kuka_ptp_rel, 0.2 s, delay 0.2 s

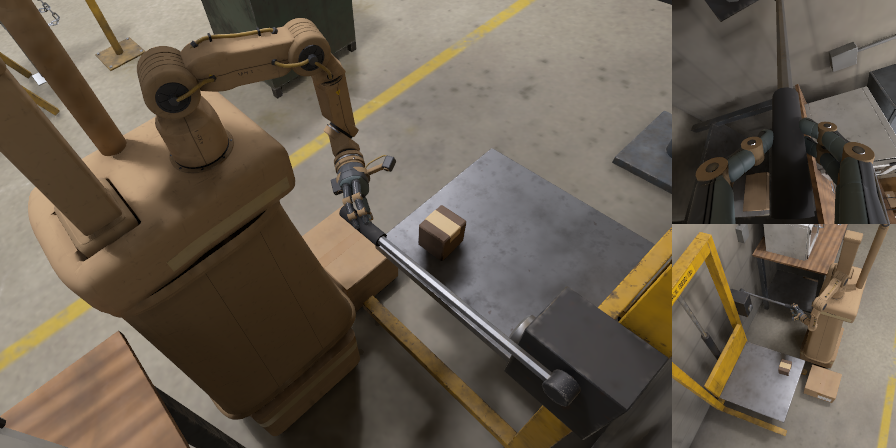R joints 18 88 89 -107 100 164, 204 -277 933, -51 -85 -14, -34 5 94, 19, tips 0 -15 121, 10 19 123, -10 19 123. Torso joints 555. Camera -92 -675 1619, 30 51 -80, 76 -64 -12

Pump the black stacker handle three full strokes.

PTP_REL {A1 4.22, A2 -21.04, A3 8.98, A4 4.93, A5 -6.29, A6 -15.60}
GRIP(4.5)
